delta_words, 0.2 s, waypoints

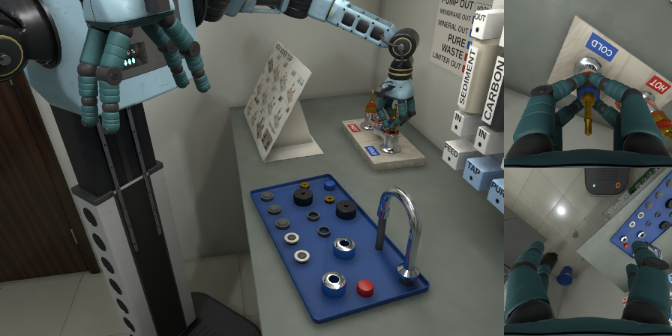R -126 141 411, 0 100 0, 61 0 79, 112, tips 19 -66 131, 19 66 131, -19 66 131, -19 -66 131. L 368 472 997, -1 100 0, -58 -1 81, 1, tips 20 8 129, 19 -9 129, -19 -8 129, -19 9 130. Base. Camera 586, -4 51 86, 100 7 0

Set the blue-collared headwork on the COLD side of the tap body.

R right 0 L right 1 down 7 tipright 1 close 1t499493497i500514493m500514493r500485493 B500500500
